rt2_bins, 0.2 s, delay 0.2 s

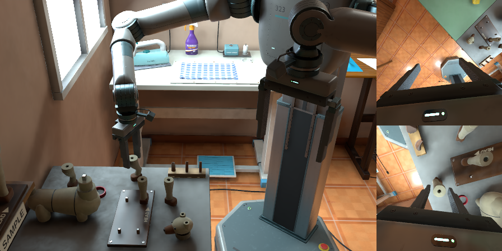R 532 -367 93, 0 0 -100, 97 23 0, 58. L 597 231 458, 0 0 -100, 0 -100 0, 128. Base. Camera 1258 498 920, -66 -54 -52, -64 77 0

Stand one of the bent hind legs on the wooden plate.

0 128 128 131 128 128 127 194 128 128 128 128 128 128 0 128 128 128
